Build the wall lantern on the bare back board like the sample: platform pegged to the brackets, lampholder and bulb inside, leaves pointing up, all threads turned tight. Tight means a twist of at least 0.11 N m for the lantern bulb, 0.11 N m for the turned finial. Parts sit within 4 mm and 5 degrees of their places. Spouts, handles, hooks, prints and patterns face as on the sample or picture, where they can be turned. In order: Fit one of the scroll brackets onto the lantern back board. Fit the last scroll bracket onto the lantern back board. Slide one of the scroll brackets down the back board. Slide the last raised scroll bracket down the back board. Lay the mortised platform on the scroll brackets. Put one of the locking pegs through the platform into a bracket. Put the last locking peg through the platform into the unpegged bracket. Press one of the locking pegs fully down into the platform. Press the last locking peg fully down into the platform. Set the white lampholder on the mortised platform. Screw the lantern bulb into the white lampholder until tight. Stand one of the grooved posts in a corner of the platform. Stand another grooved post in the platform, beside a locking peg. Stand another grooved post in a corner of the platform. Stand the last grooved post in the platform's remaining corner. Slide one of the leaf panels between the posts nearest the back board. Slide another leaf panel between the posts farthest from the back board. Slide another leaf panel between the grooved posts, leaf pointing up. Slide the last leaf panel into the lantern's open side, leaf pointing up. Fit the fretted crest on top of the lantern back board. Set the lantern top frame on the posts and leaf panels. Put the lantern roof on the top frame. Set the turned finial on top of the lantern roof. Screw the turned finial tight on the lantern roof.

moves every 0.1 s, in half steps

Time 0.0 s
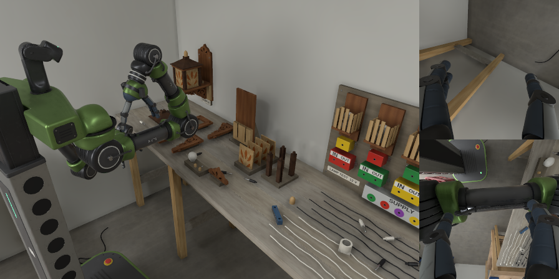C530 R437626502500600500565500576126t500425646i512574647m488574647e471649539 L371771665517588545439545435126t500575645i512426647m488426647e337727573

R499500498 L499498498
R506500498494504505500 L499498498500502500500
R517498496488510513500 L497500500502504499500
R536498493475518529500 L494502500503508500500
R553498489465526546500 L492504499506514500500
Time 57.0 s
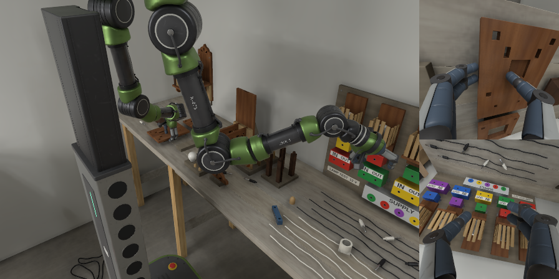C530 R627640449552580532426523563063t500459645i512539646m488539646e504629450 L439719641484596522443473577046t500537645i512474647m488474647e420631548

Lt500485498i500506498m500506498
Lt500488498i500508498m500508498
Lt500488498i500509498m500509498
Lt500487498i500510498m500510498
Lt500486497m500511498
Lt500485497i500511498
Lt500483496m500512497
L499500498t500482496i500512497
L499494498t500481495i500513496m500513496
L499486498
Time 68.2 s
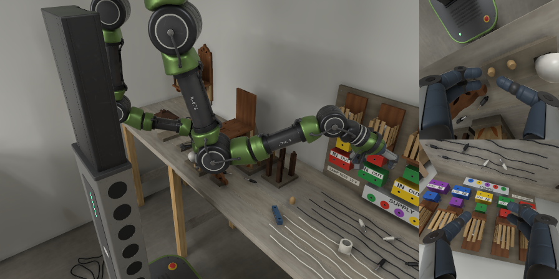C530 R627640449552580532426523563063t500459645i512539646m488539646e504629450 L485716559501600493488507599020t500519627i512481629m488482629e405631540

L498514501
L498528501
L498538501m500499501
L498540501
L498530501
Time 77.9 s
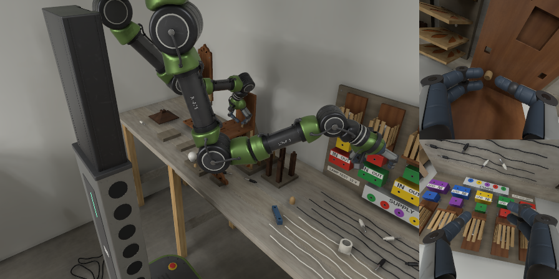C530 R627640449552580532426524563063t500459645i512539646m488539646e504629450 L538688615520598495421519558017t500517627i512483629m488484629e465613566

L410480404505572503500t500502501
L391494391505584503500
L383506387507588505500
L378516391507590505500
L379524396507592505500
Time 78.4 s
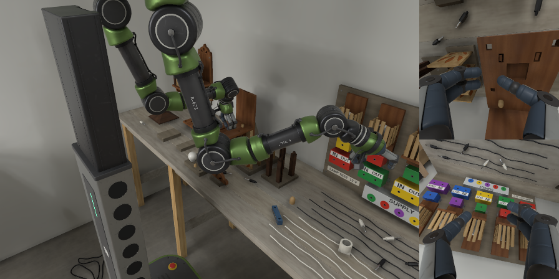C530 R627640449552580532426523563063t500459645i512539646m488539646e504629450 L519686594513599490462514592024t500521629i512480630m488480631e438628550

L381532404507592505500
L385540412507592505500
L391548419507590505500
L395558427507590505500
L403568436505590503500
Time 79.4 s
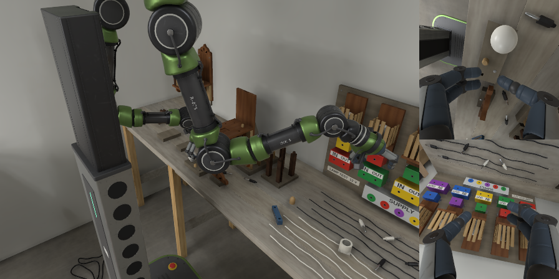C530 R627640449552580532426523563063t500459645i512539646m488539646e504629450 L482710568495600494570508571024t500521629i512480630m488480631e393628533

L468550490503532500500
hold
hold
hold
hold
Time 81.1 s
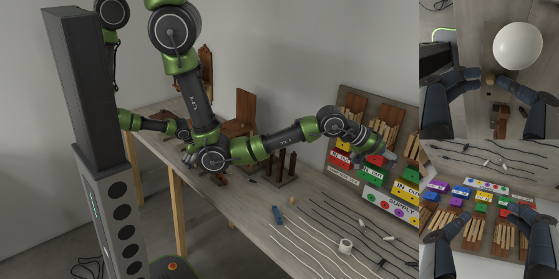C530 R627640449552580532426523563063t500459645i512539646m488539646e504629450 L478722567495600495580507559023t500520628i512480630m488480631e394629533

Lt500497501i500505500m500505500
Lt500497501m500505500
Lt500496501i500505500m500505500
Lt500496501i500505500m500505500
Li500505500m500505500
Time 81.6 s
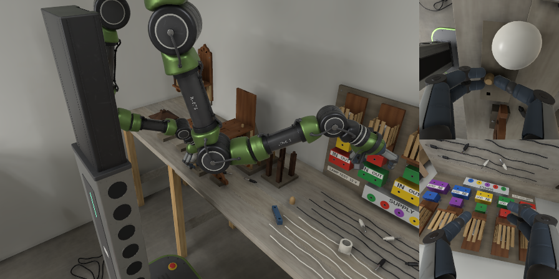C530 R627640449552580532426523563063t500459645i512539646m488539646e504629450 L479722567495600495580507559011t500515629i512487630m488487631e394629533

Lt500501501i500505500m500505500
Li500505500m500505500
Li500505500m500505500
Li500505500m500505500
Lt500500501i500500499m500501499
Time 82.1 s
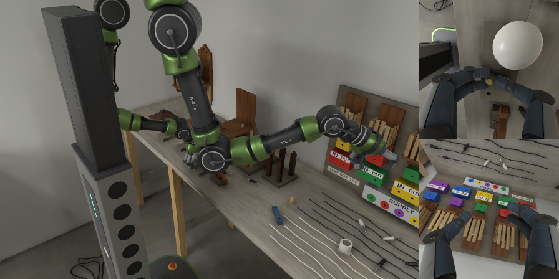C530 R627640449552580532426523563063t500459645i512539646m488539646e504629450 L479722567495600495580507559006t500516629i512493631m488493631e394629533

Lt500498499i500500499m500501498
Lt500496498i500501498m500502498
hold
hold
hold
hold
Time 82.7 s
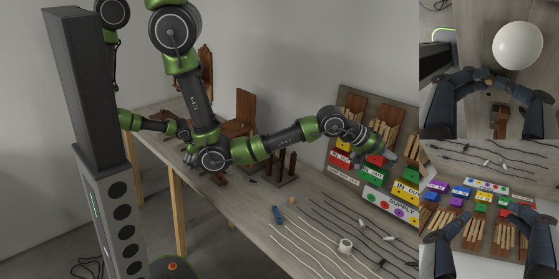C530 R627640449552580532426523563063t500459645i512539646m488539646e504629450 L479723567494600495580507559005t500515628i512492630m488493630e394629533

L494486500
L494468500
L497450500500498500500
L498438501502494499500
L508424509499478498500
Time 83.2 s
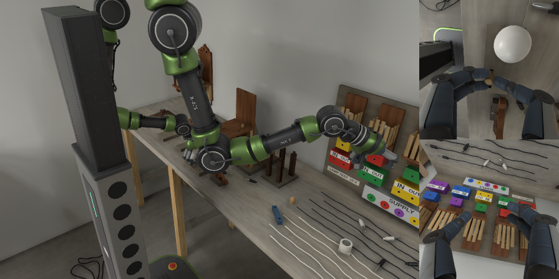C530 R627640449552580532426523563063t500459645i512539646m488539646e504629450 L478716567495600495579507561005t500515628i512492630m488493630e392628532

L516410518499458498500
L535400538496436498500
L551396556495422497500
L569400578495412497500
L579406593495408497500
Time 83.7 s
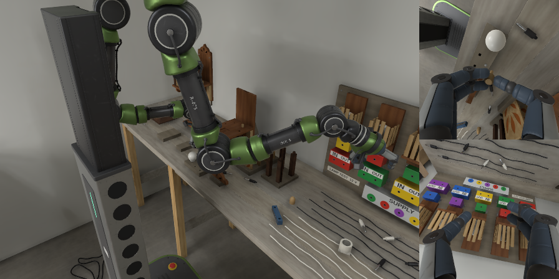C530 R627640449552580532426523563063t500459645i512539646m488539646e504629450 L485699574499600491551508585005t500515628i512492630m488493630e397629533

L590414605495406497500
L595420614495408497500
L600430620496410495500
L602438626496412495500
L603450630496412495500
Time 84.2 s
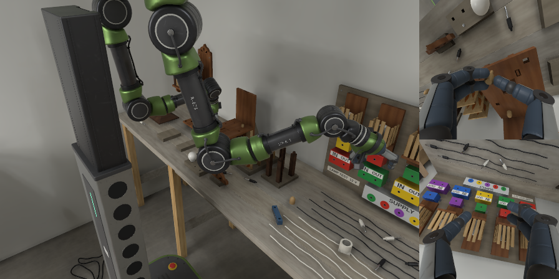C530 R627640449552580532426523563063t500459645i512539646m488539646e504629450 L506684598509599489488512599005t500515628i512492630m488493630e424631545

L604460634495412497500
L604474634495410497500
L599488631495410497500
L586506616497412497500
L569522596497418497500
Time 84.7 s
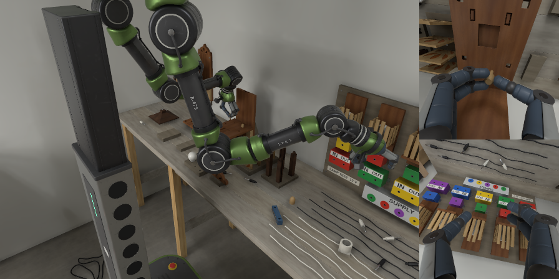C530 R627640449552580532426523563063t500459645i512539646m488539646e504629450 L524681620516598492440516578005t500515628i512492630m488493630e453620564

L545534564497434497500
L523538536499454498500
L507530515499474498500
hold
hold
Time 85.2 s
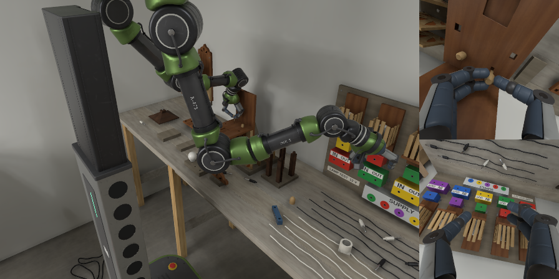C530 R627640449552580532426524563063t500459645i512539646m488539646e504629450 L531687629519598496419518555005t500515628i512492630m488493630e464611574

L496500498500498500500
hold
hold
L497504500497500497500
L498508501496500495500
L498512501495500494500
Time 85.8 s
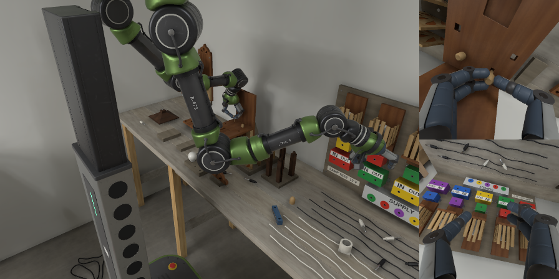C530 R627640449552580532426523563063t500459645i512539646m488539646e504629450 L531688629520598495419519555005t500515628i512492630m488493630e464611574

L498514501
L498514501
L497514500
hold
hold
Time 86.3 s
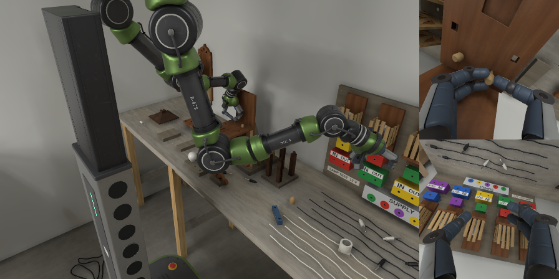C530 R627640449552580532426523563063t500459645i512539646m488539646e504629450 L531690629521598494419521555005t500514628i512492630m488493630e464610575

hold
hold
L499508498t500494498i500505498m500504498
L499516498t500490495i500508496m500507496
L499524498t500489494i500509496m500508495
L497530500i500510495m500509495
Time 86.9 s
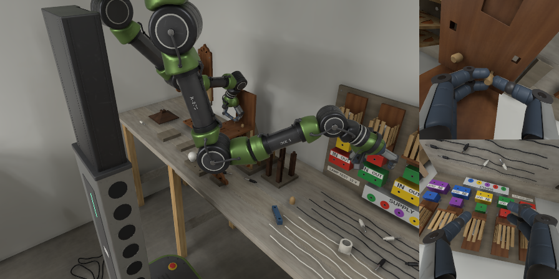C530 R627640449552580532426523563063t500459645i512539646m488539646e504629450 L531691629521597494419521554002t500512627i512492630m488493630e465610575

L497532500
L494532500
L494528500
hold
hold
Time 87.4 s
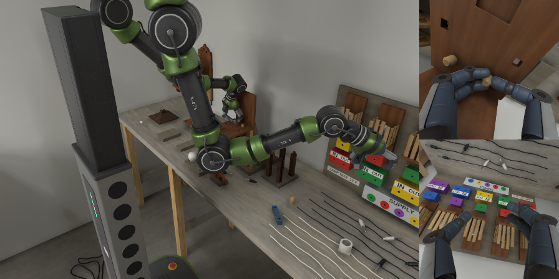C530 R627640449552579532426523563063t500459645i512539646m488539646e504629450 L531695629522597494419521555000t500510625i512493629m488493630e467607577

L495512497
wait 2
L496508498i500509496
L496502498t500497499i500504498m500504497
Lt500505503i500494501m500494500
L499500498t500510505i500488502m500488501
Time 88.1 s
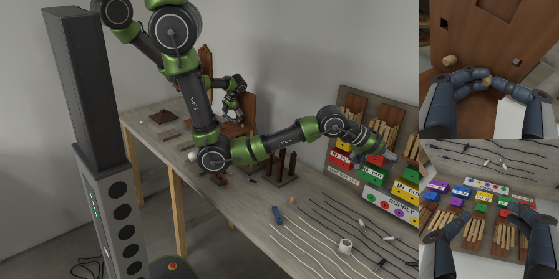C530 R627640449552580532426523563063t500459645i512539646m488539646e504629450 L531695629521598494419521554003t500511625i512491629m488491630e467608576

L499490498t500511505i500487502m500487501
L497478497t500512506i500489501m500488501
L496468498t500512505i500495500m500495500
L494464500t500509504i500499500m500499500
L497468500t500502501
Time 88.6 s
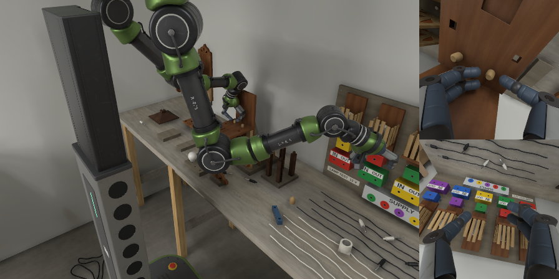C530 R627640449552580532426523563063t500459645i512539646m488539646e504629450 L531691629521598494419521555029t500525631i512479631m488479631e465609575

Lt500497499
hold
L497496500
L497498500
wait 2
Lt500506506i500494506m500494506
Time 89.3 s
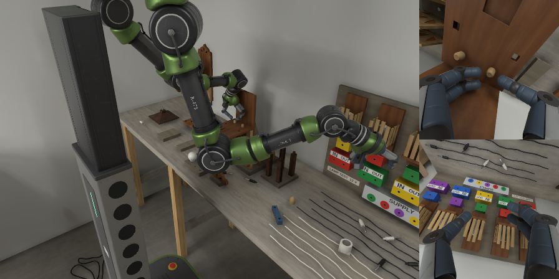C530 R627640449552580532426523563063t500459645i512539646m488539646e504629450 L531689629521598494419521555025t500522630i512480631m488480631e464610575

Lt500523515i500478515m500478515
Lt500542517i500459517m500459517
Lt500543510i500454509m500453510
hold
Li500482498
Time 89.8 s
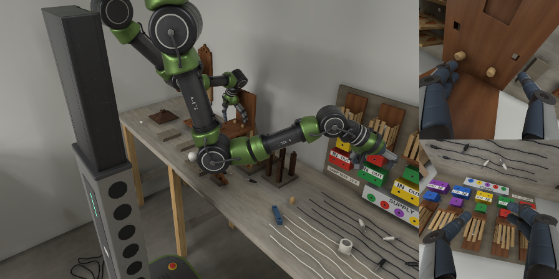C530 R627640449552580532426523563063t500459645i512539646m488539646e504629450 L531689629521598494419521555116t500566647i512433648m488433649e464610575

Lt500509498m500490497
Lm500491497
R497502500 L501494502499500498500m500490496
R496522498498500504500 L499478498496508495500m500490496
R493548495495500510500 L496456493493520492500m500490496
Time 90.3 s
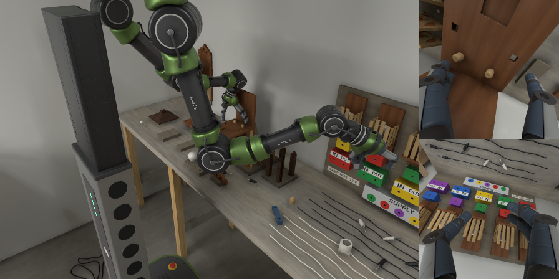C530 R627641449552580531426523563063t500459645i512539646m488539646e504629450 L531689629521597493420521556126t500575645i512426647m488428648e464610575

R491586492489500518500 L493428482489538484500m500491496
R487616488482500526500 L491410468483556477500
R484638485478500532500 L501406452478570471500m500503501
R484650482476498536500 L513418439477576470500m500505502
R484656482473496539500 L523446435478572471500m500506502
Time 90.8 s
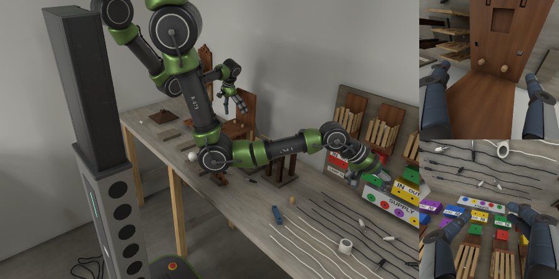C530 R625662447538590523422517560063t500459645i512539646m488539646e505628450 L531674622529592474447538576126t500575645i512426647m488423645e456617571

R486658483471492540500 L526476441482562476500
R486660483471490540500 L520506459487544482500m500502501
R484658485473486539500 L510526475
R478654487476486536500 L502528487496512495500
R474644491478486532500
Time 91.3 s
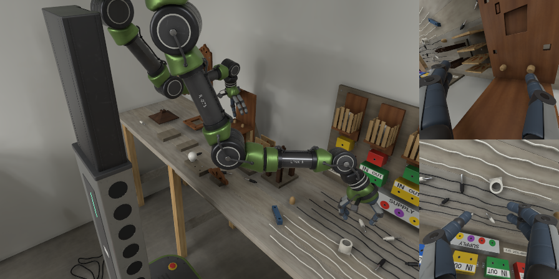C530 R622693443511599507415506553063t500459645i512539646m488539646e515625451 L535674614528586458475549583126t500575645i512426647m488426647e454618570

R474620494484488524500 L496508498499502498500
R475592498489492515500
R482556500 L497500500
R489528502497498503500
hold
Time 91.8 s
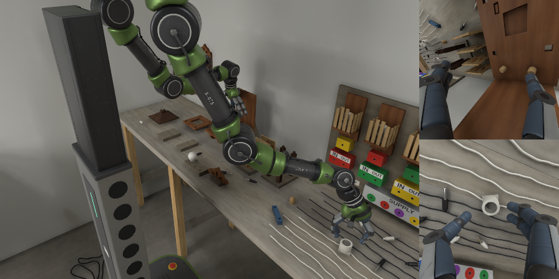C530 R618711442500600500412500548063t500459645i512539646m488539646e522622451 L535675614529586457476550583126t500575645i512426647m488426647e454618570

hold
hold
hold
L496514501
L493530501
L490544501
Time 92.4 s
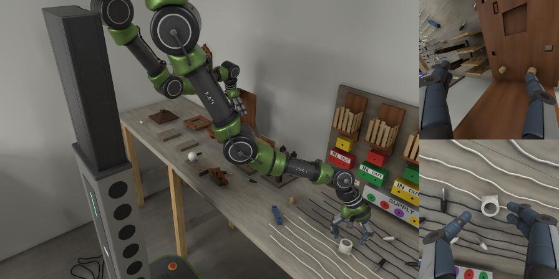C530 R618711442500600500412500548063t500459645i512539646m488539646e522622451 L535676614529586457476550583126t500575645i512426647m488426647e454618570

L490546501
L490538498500500500500
L493528495
L498510494
L503488492
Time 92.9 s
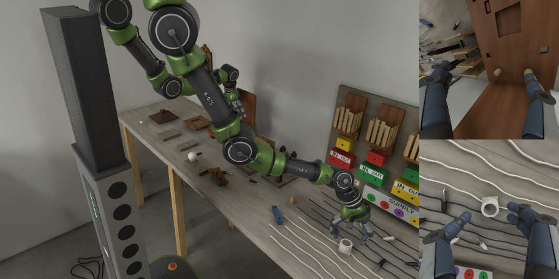C530 R618711442500600500412500548063t500459645i512539646m488539646e523622451 L534679615529588461476546585126t500574646i512426647m488426647e454618570

L515472477
L527460461
L543464437
L550480423
L541506431
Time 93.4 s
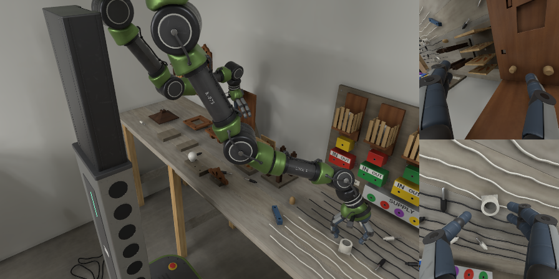C530 R618711443500600500412500548063t500459645i512539646m488539646e522622451 L539675609528586458476549584126t500576645i512426647m488426647e456618567

R497498497 L528530453
L510546478
L502550493
L496538501
L495528497
